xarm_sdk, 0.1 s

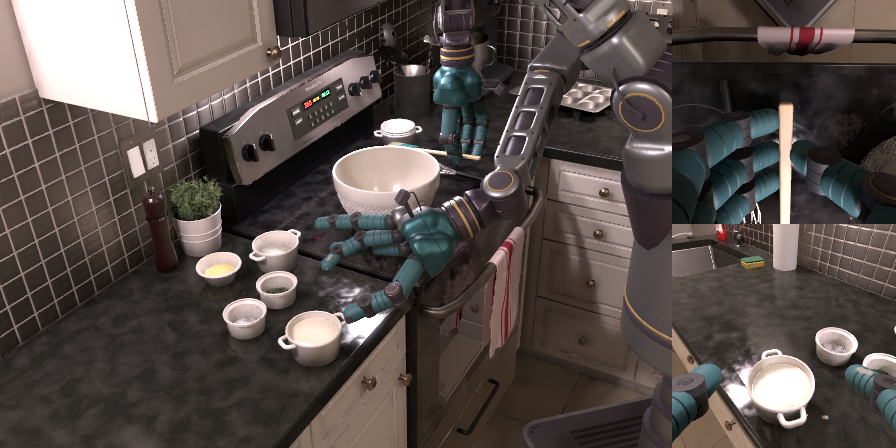R 43 796 137, -4 92 -38, 100 6 4, 134, tips 0 -82 232, 37 164 207, 0 80 235, -37 164 207. L 555 369 125, -8 -3 -100, -71 70 4, 7, tips 0 20 232, 37 -16 235, 0 -15 234, -37 -15 235. Camera -1053 1001 921, 85 -15 -50, -21 -98 -6
right.set_servo_cartesian([43.4, 796.0, 136.8, 174.7, -67.6, 98.1])
right.set_gripper_position(565)
right.move_thumb(0.0, -82.4, 232.0)
right.move_index(36.8, 163.8, 206.7)
right.move_middle(0.0, 79.9, 234.6)
right.move_ring(-36.8, 163.8, 206.7)
left.set_servo_cartesian([554.8, 369.0, 125.3, 177.7, -4.5, -134.7])
left.set_gripper_position(30)
left.move_thumb(0.0, 20.4, 231.7)
left.move_index(36.8, -15.8, 234.6)
left.move_middle(0.0, -15.1, 234.4)
left.move_ring(-36.8, -15.0, 234.6)

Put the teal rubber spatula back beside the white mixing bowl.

right.set_servo_cartesian([43.4, 796.2, 136.6, 174.5, -67.6, 98.2])
right.set_gripper_position(568)
right.move_thumb(0.0, -82.7, 231.8)
right.move_index(36.9, 163.9, 206.6)
right.move_middle(0.0, 80.3, 234.6)
right.move_ring(-36.9, 163.9, 206.6)
left.set_servo_cartesian([552.9, 375.6, 87.9, 180.0, -4.3, -128.0])
left.set_gripper_position(0)
left.move_thumb(0.0, -1.7, 221.7)
left.move_index(36.9, -4.6, 230.3)
left.move_middle(0.0, 1.2, 227.3)
left.move_ring(-36.9, -2.3, 229.1)
